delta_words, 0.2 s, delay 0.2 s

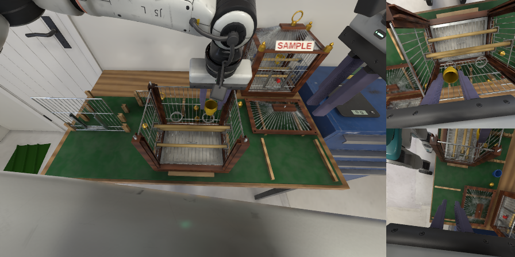R 294 248 224, 0 100 0, 3 0 100, 23. L 57 334 306, 0 97 25, -100 -1 3, 43. Base. Head 7 57. Camera 1350, 0 84 54, 100 0 0

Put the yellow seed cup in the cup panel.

R right 0 L down 33 away 6 tipaway 0 close 4 B500500500 E500500
